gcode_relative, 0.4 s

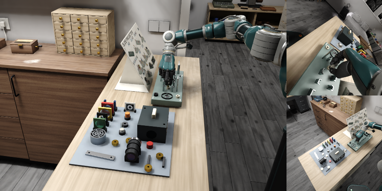R 110 -612 80, 1 0 -100, 71 71 1, 8, tips 16 35 125, 24 56 125, 5 60 125, -10 43 56, -22 42 51. Base. Camera 969 303 695, -53 -69 -49, -80 60 2

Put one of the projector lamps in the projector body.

G91 G1 X-0.2 Y-0.2 Z-7.9 A0.0 B0.0 C0.0 S0.0
M100 (thumb) -1.5 0.1 -0.7
